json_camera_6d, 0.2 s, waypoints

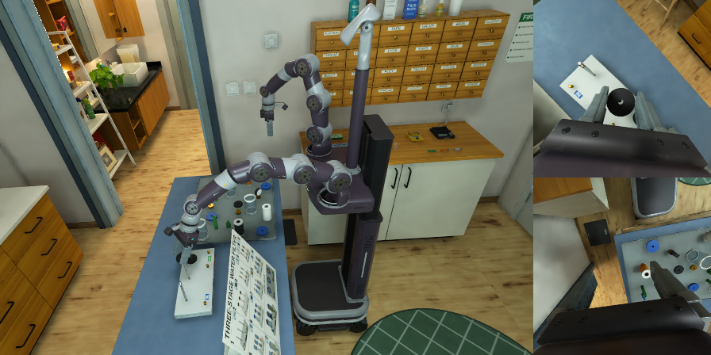R 18 -264 1733, 6 81 59, 3 59 -81, 94. L -331 302 1212, -30 91 29, -63 -42 65, 47. Base. Camera 1111, -6 -81 -59
{"right": {"position": [0.018, -0.264, 1.733], "rotation": [0.998, -0.065, -0.011, 0.029, 0.588, -0.809], "gripper": 0.094}, "left": {"position": [-0.331, 0.302, 1.212], "rotation": [-0.714, -0.010, -0.700, -0.632, -0.421, 0.651], "gripper": 0.047}, "base": [0.000, 0.000, 0.000]}

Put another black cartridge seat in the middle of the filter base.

{"right": {"position": [0.018, -0.264, 1.733], "rotation": [0.998, -0.064, -0.011, 0.029, 0.588, -0.809], "gripper": 0.094}, "left": {"position": [-0.330, 0.313, 1.217], "rotation": [-0.714, -0.010, -0.700, -0.632, -0.421, 0.651], "gripper": 0.044}, "base": [0.000, 0.000, 0.001]}
